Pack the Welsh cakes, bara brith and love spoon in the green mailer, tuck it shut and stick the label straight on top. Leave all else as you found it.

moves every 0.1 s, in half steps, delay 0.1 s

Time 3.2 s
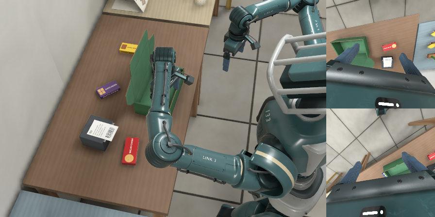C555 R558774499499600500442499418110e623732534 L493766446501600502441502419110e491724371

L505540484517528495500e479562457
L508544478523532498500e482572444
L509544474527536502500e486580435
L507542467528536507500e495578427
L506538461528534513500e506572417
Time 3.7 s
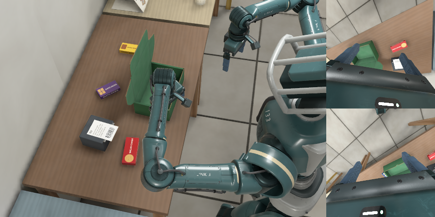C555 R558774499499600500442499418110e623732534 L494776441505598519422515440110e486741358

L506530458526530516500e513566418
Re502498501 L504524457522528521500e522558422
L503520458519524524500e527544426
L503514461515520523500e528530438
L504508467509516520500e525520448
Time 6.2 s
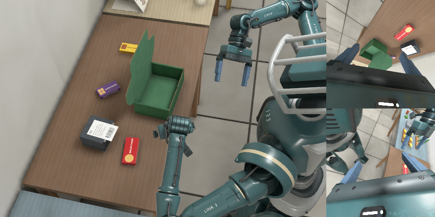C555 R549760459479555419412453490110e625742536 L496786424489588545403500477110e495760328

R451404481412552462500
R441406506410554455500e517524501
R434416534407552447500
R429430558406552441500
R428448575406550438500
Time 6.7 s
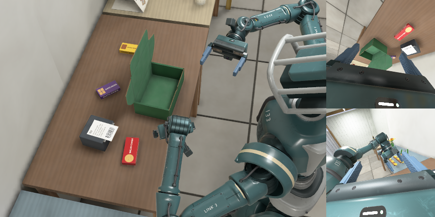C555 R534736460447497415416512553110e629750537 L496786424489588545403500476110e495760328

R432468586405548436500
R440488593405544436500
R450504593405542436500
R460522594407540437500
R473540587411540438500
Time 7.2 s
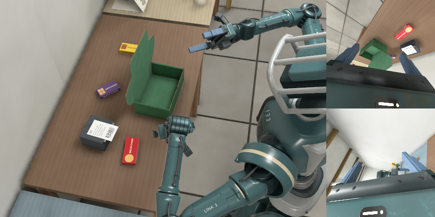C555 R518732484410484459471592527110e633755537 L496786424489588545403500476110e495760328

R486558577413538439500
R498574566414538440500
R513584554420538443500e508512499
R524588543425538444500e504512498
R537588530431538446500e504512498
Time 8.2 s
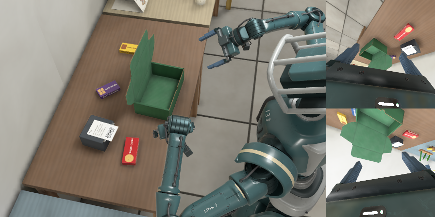C555 R531772505422562503523533409110e638759537 L496785424489588545403500476110e495760328

R559548494472526462500e503504500
R555540493477522465500e503502500
R549530491482518472500e501504498
R542524493486516476500
R533516494491512480500
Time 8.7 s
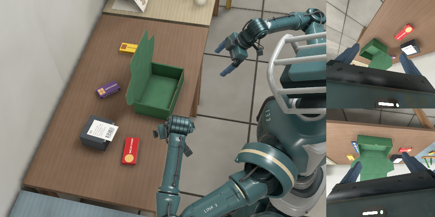C555 R546783503445584500508505400110e639761536 L496786424489588545403500477110e495760328

R524510496493508486500
R514506499496504492500
hold
hold
R500500500
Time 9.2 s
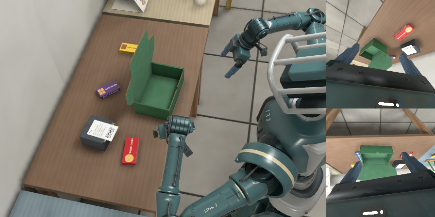C555 R551786502453588498503500400110e639761536 L496786424489588545403500476110e495760328

B501498502
B503495506
B506490510
B509486515
B511482519
B513478524
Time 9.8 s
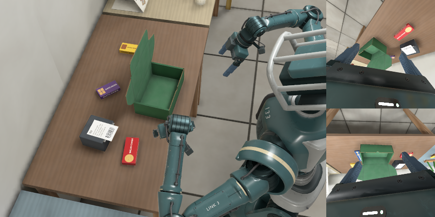C555 R549786505453588497506500400110e636761542 L496786425488588545404500474110e497760330

B516475528
B518472531
B520469534
B521467536
R500500500 L500500500 B522465538
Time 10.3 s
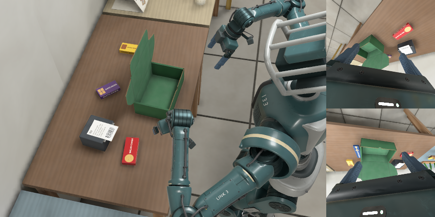C555 R538786515454588492517500401110e622761561 L495786430483588543407500463110e506760335

B523464539
B523464540
B524463540
B524463540
B523465539
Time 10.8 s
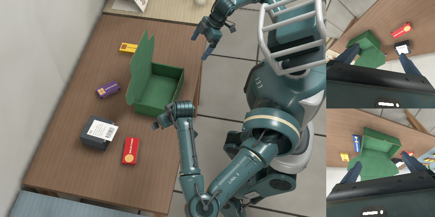C555 R523786527455588485531500405110e598761585 L493786437477588540413500450110e518760344

B522466539
B521467537
B519469534
B518472530
B516475527
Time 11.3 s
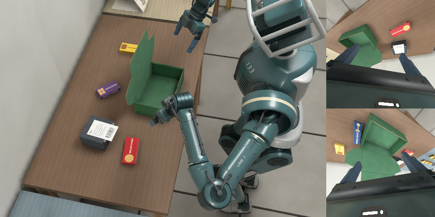C555 R507786536458588479544500410110e573761604 L489786442471588537421500438110e528760354

B513478523
B511482520
B508486515
B506491510
B503495506
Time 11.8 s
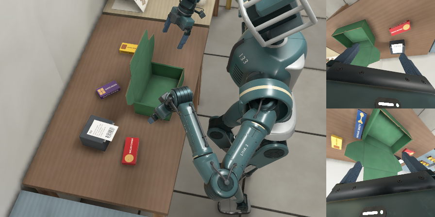C555 R497786541460588476552500414110e557761613 L487786446468588534427500432110e533760361

hold
hold
hold
hold
L481526498496512499476
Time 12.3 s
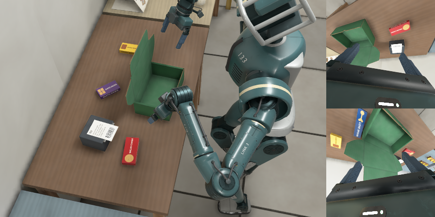C555 R495786541460588475553500415110e555761614 L487786446468588534428500431110e534760362

L463552495490526497500
L454566493488532496500
L452568492488534496500
L452566492488532496500
L452566492487532497500
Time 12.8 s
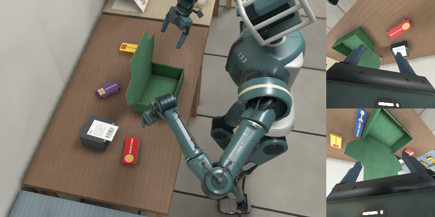C555 R495786541460588475553500415110e555761614 L478798444478592533414497449086e530765365

L452566489487534497500
L452566489488534496500
L451566491488532496500
L451566491487532497500
L452564492487534497500
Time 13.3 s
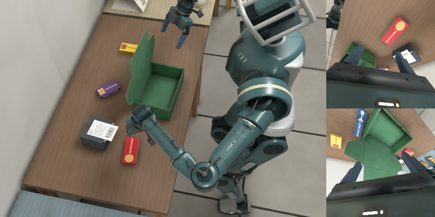C555 R495786541460588475553500415110e555761614 L464817442491596527403497478086e521772374

L452564492487534497500
L454560490488532498500
L459554490488528498500
L475532493493516499500e481500526
L491510498
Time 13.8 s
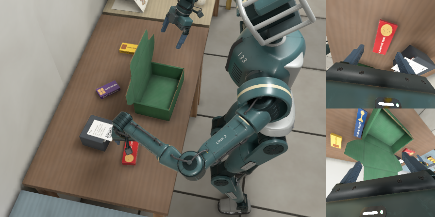C555 R495786541460588475553500415110e555761614 L452833439501599517400500508086e512777386

hold
hold
L500526503500500500488
L501554506
L504566508500498500500
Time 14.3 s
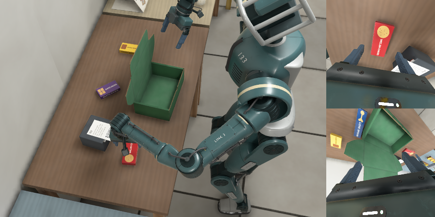C555 R495786541460588475553500415110e555761614 L451837439501599515401500510082e511777388

L502564510
L501554508
L501542506
L500522503
hold
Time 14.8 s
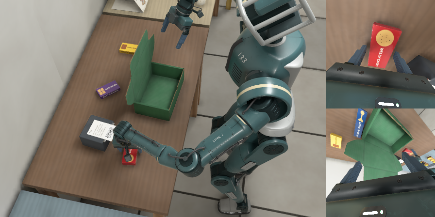C555 R495786541460588475553500415110e555761614 L451852441502599515400500509074e512784392

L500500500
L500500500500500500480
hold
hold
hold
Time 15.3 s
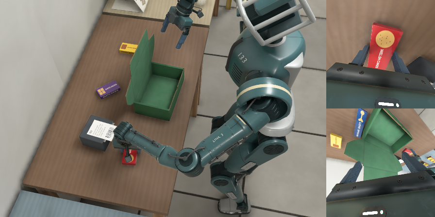C555 R495786541460588475553500415110e555761614 L451853442501599515400500509059e512784392

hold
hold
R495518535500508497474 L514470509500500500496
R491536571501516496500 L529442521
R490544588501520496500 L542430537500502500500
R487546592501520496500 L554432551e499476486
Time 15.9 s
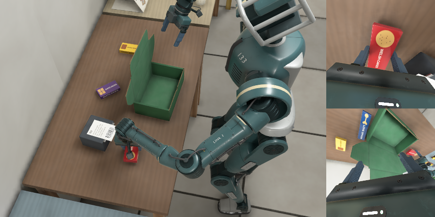C555 R494789548460589478548499412095e561761617 L454847444501599515400500509058e512782390

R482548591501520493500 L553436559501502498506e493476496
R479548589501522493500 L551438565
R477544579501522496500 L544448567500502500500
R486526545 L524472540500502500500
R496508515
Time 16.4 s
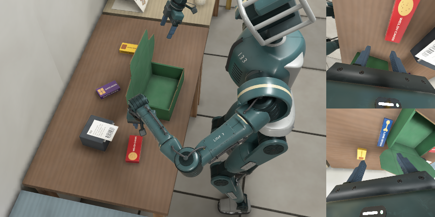C555 R490802572461591486530498404084e574759619 L468830460501599516401499511053e510777390

hold
L498500496500500500532
L487506481494500501500
R500500500 L469514459489498501500
L456522443486498501500
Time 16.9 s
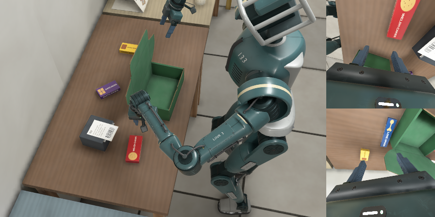C555 R489803574461591487528498404084e574759619 L467829460501599514401500511066e510777390

L453524438484498500500
L456520443486498501500
L464516452487498503500
L480510471492498501500
L492504491
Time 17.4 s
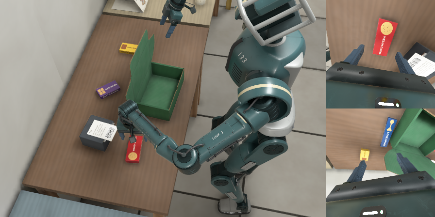C555 R489803574461591487528498404084e574759619 L456835445500600501400500509085e509776391

L498500499
hold
L500502500500500500488
L499522502
L500548503500502500500
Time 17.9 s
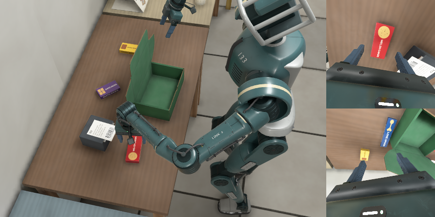C555 R489803574461591487528498404084e574759619 L455835443500600500400500509082e509776391

L502564501
L500564500
L500554500
L500542500
L499524502
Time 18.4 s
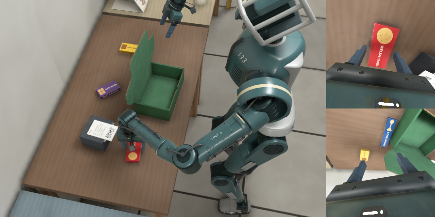C555 R489803574461591487528498404084e574759619 L455850444501600500400501509073e510782394

L500510500
hold
L500500500500500500480
hold
hold
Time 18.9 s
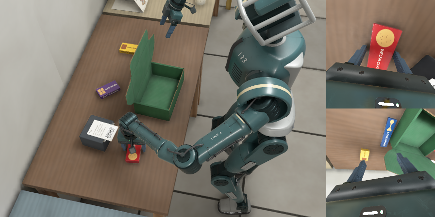C555 R489803574461591487528498404084e574759619 L455854444500600500400500510073e510784395

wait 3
L500500500500500500496
hold
hold
R484520529501508496500 L509468508500502500500e499482489
R467540556499516492500 L520438516500506500500e497470482
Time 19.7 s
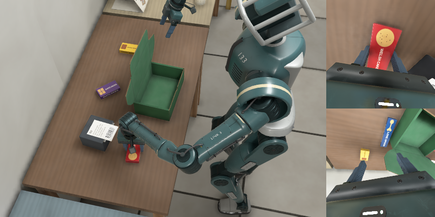C555 R489803574461591487528498404084e574759619 L455854444500600500400500510057e510784395

R455550564500520490500 L533424529500508500500
R446554559502522488500 L544426544500508500500
R435554545502522488500 L547432554500508500500
R424554533502524488500 L547438562501510498500
R418554521504524488500 L547446569501508498500
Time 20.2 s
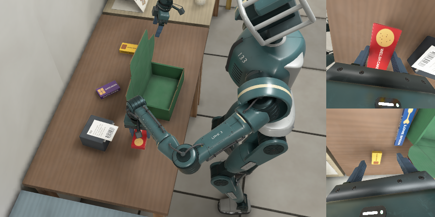C555 R476816589469595493510496401084e564766617 L464835453499600500401499516057e509777392

R416552511504524488500 L545454575500506500500
R414548504502526488500 L541462583500506500500
R415546503502526488500 L537470587500506500500
R420542499503524490500 L533482592500506500500e475492572
R434536498503522490500 L528492592500506500500
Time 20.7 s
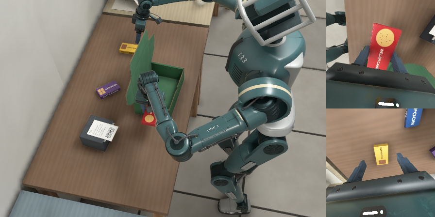C555 R454830593480598500487498401084e539775603 L476824474499600500403499523057e503775404

R460520498 L524500594501506498500
R486506499503504500500 L522506596
L522510596500504500500
L522510596
L520508589502504501500
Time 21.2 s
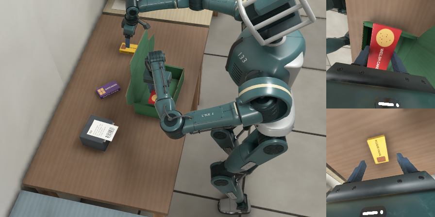C555 R445835592485599504477500403084e528775592 L483824500501600500404501527057e499775427

L520504576
L514502543
L506500515
hold
hold
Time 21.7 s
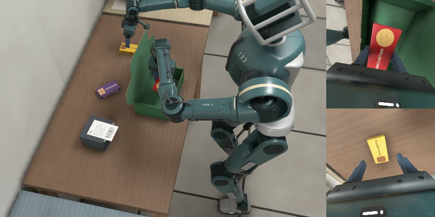C555 R445835592485599504477500403084e528775592 L487825516500600500404500529057e500776442

R498526506498502499488 L494538501
R494552508 L490578502
R491566505500502500500 L490598502e514536509
R491564505 L492594504
R493556502 L493580502
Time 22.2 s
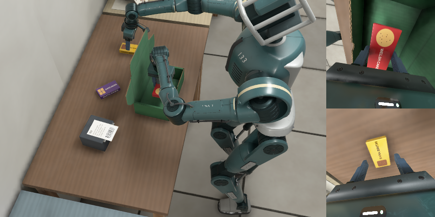C555 R444844593485599504475500403072e526779588 L485839516500600500404500529057e502781443

R492542501 L494562501
R496522502 L496532502
hold
R500500500 L500498500
R500500500500500500480 L501498498500500500517
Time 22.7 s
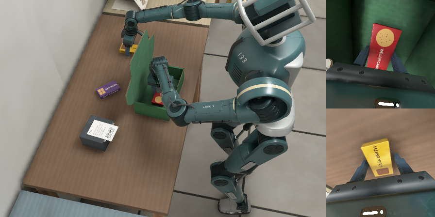C555 R443854594485599504475500403072e523782582 L484853517500600500404500529057e505787445

L498500499
hold
hold
hold
hold
R500500500500500500495
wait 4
R502466501500492500500 L505466497503498500500
